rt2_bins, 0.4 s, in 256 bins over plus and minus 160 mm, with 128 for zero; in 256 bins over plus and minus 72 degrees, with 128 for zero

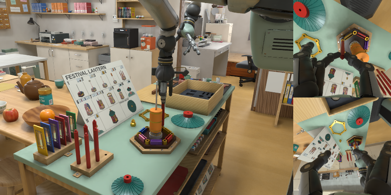R 503 -395 1127, 11 48 -87, -97 24 1, 59, tips 0 -39 145, 23 102 130, 0 37 146, -23 102 129. L 446 -81 972, 1 -2 -100, -31 95 -2, 7, tips 0 14 144, 23 -78 145, 0 -10 146, -23 -78 145. Base. Camera 78 792 1310, 43 -84 -33, -89 -46 1

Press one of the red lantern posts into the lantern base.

0 128 128 128 128 128 128 136 128 128 128 128 128 128 128 128 128 128 128 128 128 128 126 128 128 128 255 128 128 128 128 128 128 128 128 128 128 128 128 128 128 128
